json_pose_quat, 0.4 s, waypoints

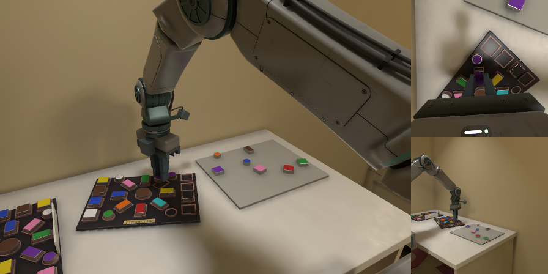R 654 138 43, -1 1 -100, -92 -39 1, 19. Base. Camera 31 319 469, 80 -40 -45, -45 -89 -1
{"arm": {"position": [0.654, 0.138, 0.043], "rotation": [0.000, -0.834, 0.551, 0.006], "gripper": 0.019}, "base": [0.000, 0.000, 0.000]}

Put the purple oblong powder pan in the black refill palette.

{"arm": {"position": [0.654, 0.141, 0.031], "rotation": [0.000, -0.832, 0.555, 0.006], "gripper": 0.015}}
